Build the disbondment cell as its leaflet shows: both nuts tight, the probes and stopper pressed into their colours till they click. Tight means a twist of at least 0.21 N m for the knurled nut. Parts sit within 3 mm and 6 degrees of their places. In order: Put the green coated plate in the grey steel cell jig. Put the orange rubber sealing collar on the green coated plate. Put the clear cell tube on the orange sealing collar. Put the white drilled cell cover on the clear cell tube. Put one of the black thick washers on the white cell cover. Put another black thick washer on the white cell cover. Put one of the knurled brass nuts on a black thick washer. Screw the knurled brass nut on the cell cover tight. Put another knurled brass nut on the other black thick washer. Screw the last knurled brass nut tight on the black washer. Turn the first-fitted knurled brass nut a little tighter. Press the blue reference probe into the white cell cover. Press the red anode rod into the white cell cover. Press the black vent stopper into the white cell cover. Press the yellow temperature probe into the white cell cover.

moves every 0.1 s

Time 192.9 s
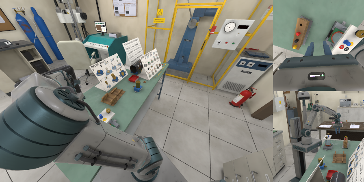C541 R407620334501600500600499501032e462535267

R448513510
R449516510
R458518508
R470518506
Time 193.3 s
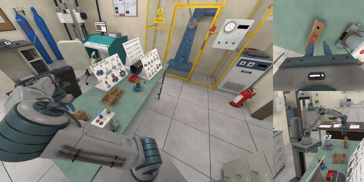C541 R388627338501600500600499501032e444548271

R484516503e489511507
R493515501e495505504
R498509501
hold
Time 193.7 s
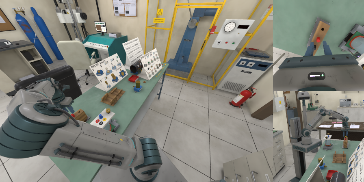C541 R384632338501600500600499501032e440552273

hold
hold
hold
R500509500
R500519499
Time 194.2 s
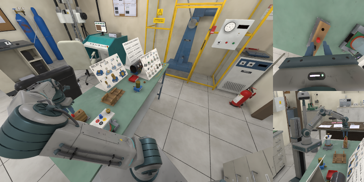C541 R384635338500600500600500501032e439552273

R500522500500499500500
R499518500
R500512500
R501507500
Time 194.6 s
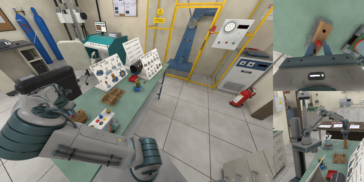C541 R384642338500600500600500502032e437555273

R500503500
R500501500
hold
R500500500500500500469
R500499500
hold
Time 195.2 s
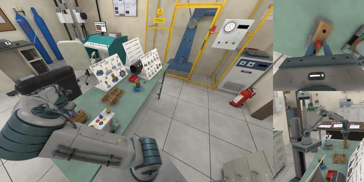C541 R384642338500600500600500502032e436555273

hold
hold
hold
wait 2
R501489500
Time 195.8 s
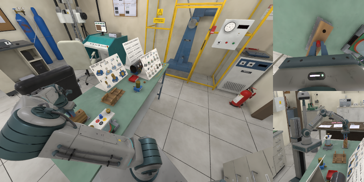C541 R384642338500600500600500502015e437555273

R501478500
R501467500
R500462500
R500457500e513487503
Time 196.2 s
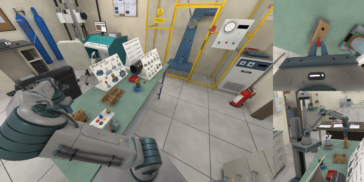C541 R384629338500600500600500502015e440551272

R501459500500501500500
R504467500
R509476497
R522478492
